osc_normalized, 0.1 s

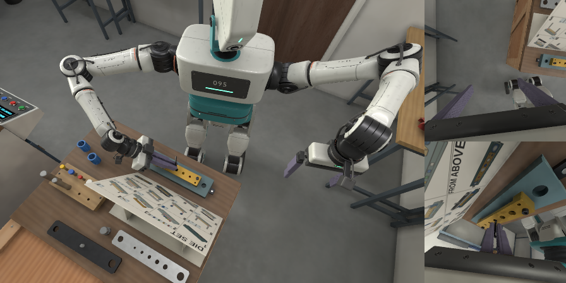R 377 -136 80, -7 73 -68, -96 -24 -16, 8. L 407 330 298, 0 0 -100, 0 -100 0, 128. Base. Camera 678 58 910, -47 -6 -88, -19 98 4

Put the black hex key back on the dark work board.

[0.000, 0.000, 0.000, 0.000, 0.000, 0.000, 0.99, 0.000, 0.000, 0.000, 0.000, 0.000, 0.000, -1.00, 0.000, 0.000, 0.000]
